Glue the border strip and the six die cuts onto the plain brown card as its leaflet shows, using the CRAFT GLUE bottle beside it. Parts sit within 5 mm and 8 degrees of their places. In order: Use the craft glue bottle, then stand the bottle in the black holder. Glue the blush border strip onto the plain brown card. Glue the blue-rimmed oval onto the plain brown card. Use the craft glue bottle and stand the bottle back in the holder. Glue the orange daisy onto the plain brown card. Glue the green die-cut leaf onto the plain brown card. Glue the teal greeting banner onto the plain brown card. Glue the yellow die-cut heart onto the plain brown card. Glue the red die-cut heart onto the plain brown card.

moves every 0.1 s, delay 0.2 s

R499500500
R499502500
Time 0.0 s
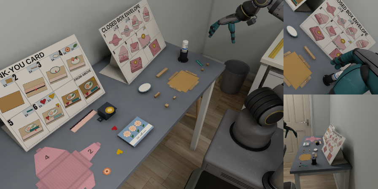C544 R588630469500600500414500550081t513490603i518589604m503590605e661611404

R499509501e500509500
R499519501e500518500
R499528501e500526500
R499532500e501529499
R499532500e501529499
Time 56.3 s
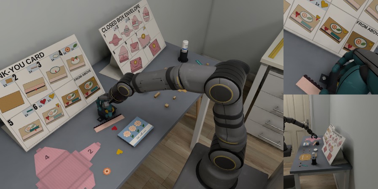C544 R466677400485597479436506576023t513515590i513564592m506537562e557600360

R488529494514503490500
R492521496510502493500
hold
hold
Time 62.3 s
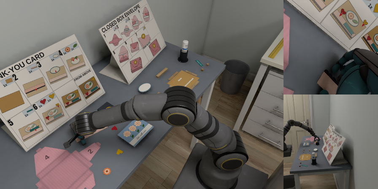C544 R442695385500600500440500580024t513514590i514564591m506537561e530614354

R522491514t500501500i500499500m500500501
Ri500500501m500500502
Rm500500501
Ri500501500
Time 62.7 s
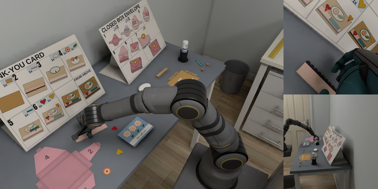C544 R450690389499600500441500581022t513515590i514563591m505537562e537609355

R501499501
R507498505
R514496509500501500500
R514496509
hold
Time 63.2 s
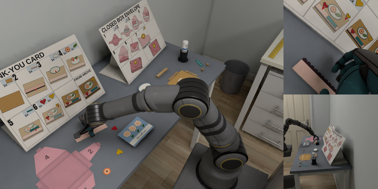C544 R451690390500600500441500581022t513515590i514564591m505537563e538608355

hold
hold
hold
R496509500
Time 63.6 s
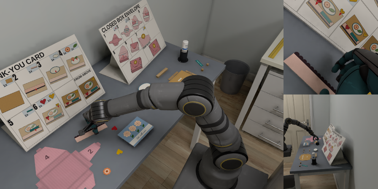C544 R454689392500600500441500581022t513515590i514564591m505537563e540607355

R493518500
R494520500
R497515500
R499509500
R500506501
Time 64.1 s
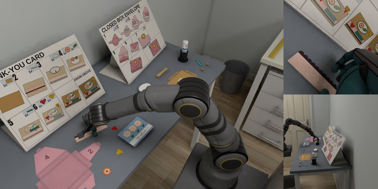C544 R453693392500600500441500581022t513515590i514564591m505537563e537609355

R500504501
hold
hold
Rt501502500i500498501
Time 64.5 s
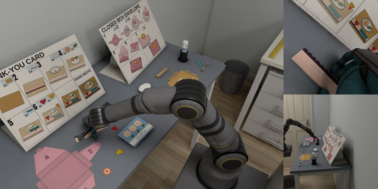C544 R452696392500600500442500581022t513515590i514563591m505537563e536610355

Rt501504500i500496501
Rt501505500
Ri500495500
Ri500495500
Rt500498500i500499500
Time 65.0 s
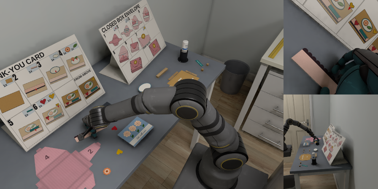C544 R452696392500600500442499581018t514518590i514561591m505537563e536610355

Rt500502499i501496499m500500499
Rt500507498i501493498m500500497
Rt500506498i501495498
Rt500507498i501493498m500500497
Rt500508498i501492498m500500497
Ri501491498
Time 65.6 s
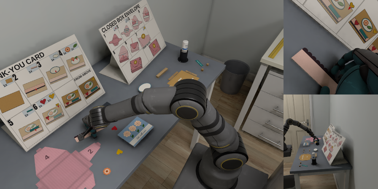C544 R452696392500600500442500581016t514519590i514559591m505537560e536610355

Rt501509497i502490497m500500497
hold
Rt501511496i502489496m500500498
R500499500
R500495500t500512496i501488496m500501498
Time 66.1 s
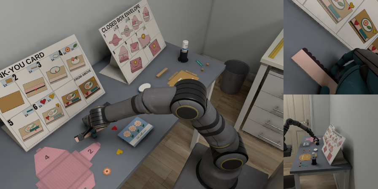C544 R452696392500600500442500581016t515519591i515559591m505537556e536610355

R500485500
R500472500
R500462501
R500459501
R501467501
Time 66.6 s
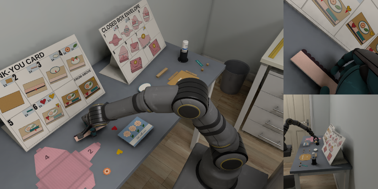C544 R452692392500600500442500581017t514519591i514559592m505538554e538608355

R501480500
hold
hold
hold
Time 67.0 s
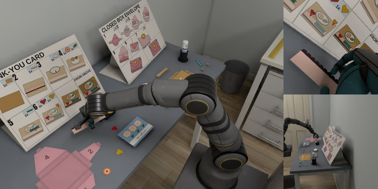C544 R453680392500600500442500581017t514519591i514559592m505538554e542606356

hold
R500500501 B499496500
B495486500
B490472500
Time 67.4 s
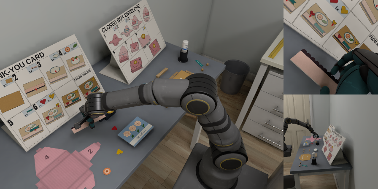C544 R453680392500600500442500581017t514519591i514559592m505538554e542606356

B486459500
B483450500
B482446500
B482446500
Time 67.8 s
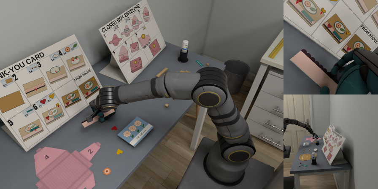C544 R463680401500600500441500581017t514519591i514559592m505538554e551606363

B484452500
B487463500
B492477500
hold
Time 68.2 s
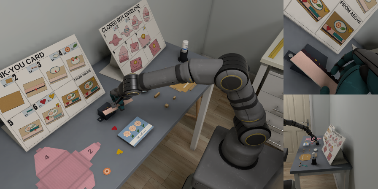C544 R480680417500600500442500581017t514519591i514559592m505538554e568606379

hold
hold
hold
Ri502488494m500500499
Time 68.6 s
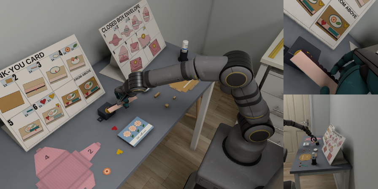C544 R483680419500600500441500581017t514519591i514559592m505538554e573606383

hold
hold
R505499503500504500500
R510498507500510500500
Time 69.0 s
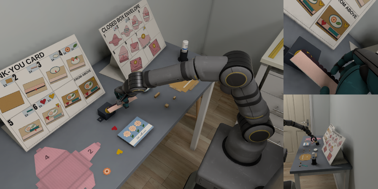C544 R483680419500600500442500581017t514519591i514559592m505538553e573606382

R518496512500518500500
R524495515500524500500
R529495518500529500500
R531495520500531500500
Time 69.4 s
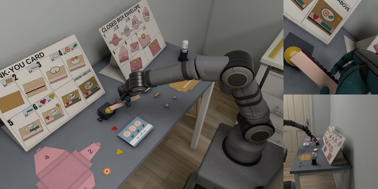C544 R487679421500600500453500588017t514519591i514559592m505538553e573605382

R532497520500533500500
R533498521500533500500
R533499521500533499500
R533500520500533499500
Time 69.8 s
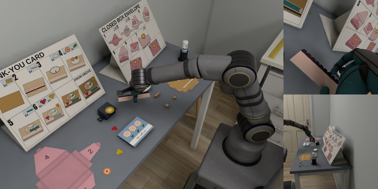C544 R497678428499600500487500599017t514519591i514558592m505538553e574605381

R532501520500533499500
R533502520500533500500
R533503521500533500500
R533503521500533500500
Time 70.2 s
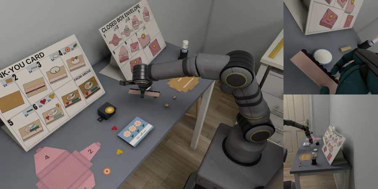C544 R508678435500600500525500597017t514519591i514558592m505538553e574605382

R532503521500533499500
R532504521500532499500
R533504521500532499500
R533505520500532500500
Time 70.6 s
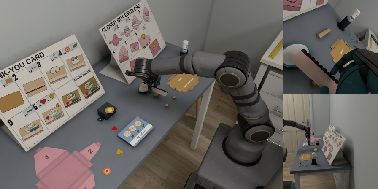C544 R519679442499600500560500580017t514519591i514558592m505538553e571607384

R533505520500533500500
R533505520500533500500
R532505520499533500500
R533506521499533500500
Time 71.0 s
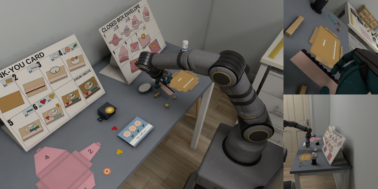C544 R529681449500600500586500552017t514519591i514558592m505538553e568609387

R533507521500533500500
R533507521500532499500
R532508520500532499500
R532509520500532500500
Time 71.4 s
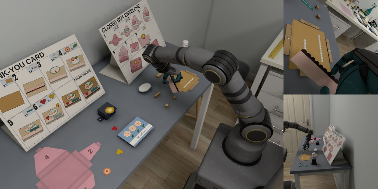C544 R540683456500600500599500515017t514519591i514558592m505538553e566612393

R533510520500533500500
R533512520500533500500
R532513520500532500500
R531513520500531500500
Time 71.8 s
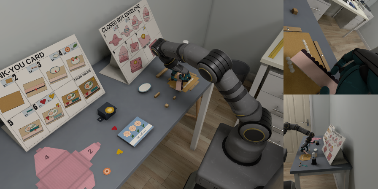C544 R551686463500600500597500477017t514519591i514558592m505538553e564616401

R526511516500526500500
R521508513500520500500
R513505508500512500500
hold
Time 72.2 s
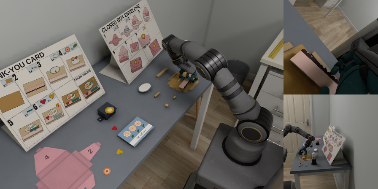C544 R561690470500600500584500446017t514519591i514558592m505538553e564622410

hold
hold
R499503500502500499500
R499507499504501498500
